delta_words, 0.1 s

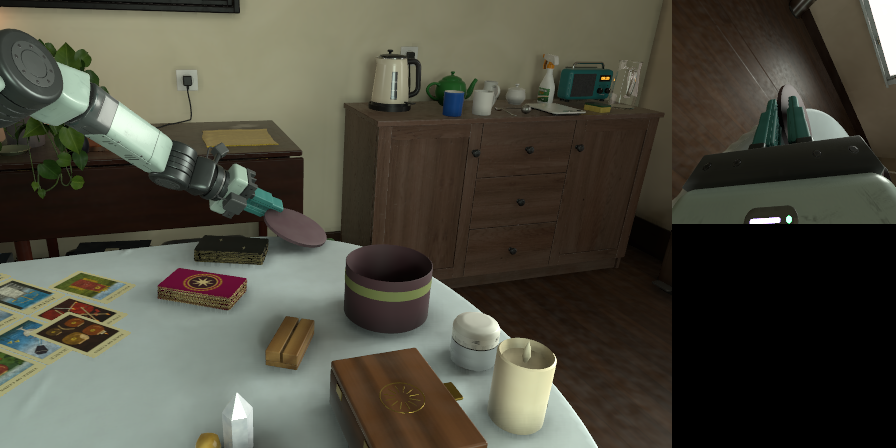R -116 392 1049, 76 50 41, 61 -76 -20, 15. Camera 446, 1 37 93, 100 -3 0

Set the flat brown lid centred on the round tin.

R right 8 up 20 near 4 tipnear 1 cw 1 tipright 3 close 14
